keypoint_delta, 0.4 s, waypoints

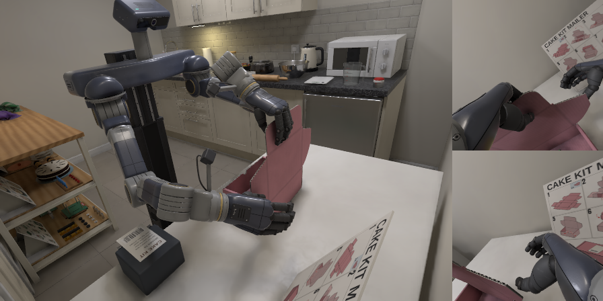R 73 391 482, 56 47 68, 77 0 -63, 57, tips 15 11 125, 21 83 125, 4 83 126, -13 83 122, -27 85 109. L 101 289 608, 17 98 -13, -75 21 62, 0, tips 15 -40 124, 21 -52 124, 5 -52 124, -13 -52 122, -28 -53 110. Base. Camera 546, -5 45 89, 99 11 0

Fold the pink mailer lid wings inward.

R501501499496500502503501497t500500500i500500500m500500500r500500500 L502505499499499501500499502t506463478i498518490m500509495r502508497l501503499 B500500500
